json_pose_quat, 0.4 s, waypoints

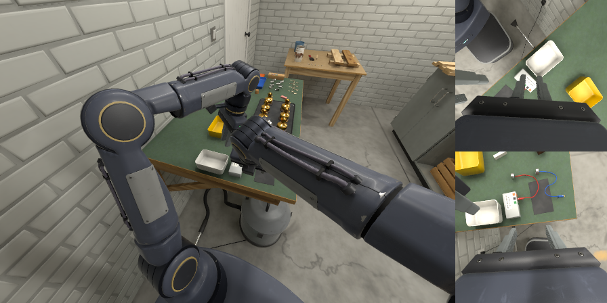R 381 120 1049, 43 6 -90, 11 -99 -2, 61. L 435 243 1070, -11 18 -98, 61 79 7, 22. Camera 44 38 1464, 62 32 -72, 45 -89 0
{"right": {"position": [0.381, 0.120, 1.049], "rotation": [0.021, -0.974, -0.051, -0.222], "gripper": 0.061}, "left": {"position": [0.435, 0.243, 1.070], "rotation": [0.082, -0.317, -0.942, -0.066], "gripper": 0.022}}

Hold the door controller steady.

{"right": {"position": [0.397, 0.182, 0.962], "rotation": [0.037, -0.926, -0.083, -0.365]}, "left": {"position": [0.490, 0.175, 1.005], "rotation": [0.136, -0.527, -0.831, -0.112]}}
